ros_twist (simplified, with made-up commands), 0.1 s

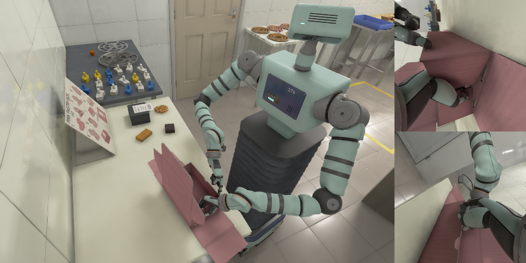R 439 32 76, 38 4 -93, 20 97 13, 0, tips 28 65 79, 24 92 102, 4 34 54. L 540 97 25, 68 3 -74, -4 100 0, 0, tips 12 -31 104, 17 -41 104, 6 -40 105. Base. Camera 830 433 871, -44 -60 -67, -83 56 5

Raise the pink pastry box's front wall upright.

right_twist: {linear: {x: -0.073, y: -0.102, z: 0.091}, angular: {x: -0.03, y: 0.00, z: -0.27}}
right_gripper: {position: 0.000}
right_thumb: {thumb_x: 0.000, thumb_y: 0.000, thumb_z: 0.000}
right_index: {index_x: 0.000, index_y: 0.000, index_z: 0.000}
right_middle: {middle_x: 0.000, middle_y: 0.000, middle_z: 0.000}
left_twist: {linear: {x: 0.000, y: 0.000, z: 0.000}, angular: {x: 0.00, y: 0.00, z: 0.00}}
left_gripper: {position: 0.000}
left_thumb: {thumb_x: 0.000, thumb_y: 0.000, thumb_z: 0.000}
left_index: {index_x: 0.000, index_y: 0.000, index_z: 0.000}
left_middle: {middle_x: 0.000, middle_y: 0.000, middle_z: 0.000}
cmd_vel: {linear: {x: 0.000, y: 0.000}, angular: {z: 0.00}}
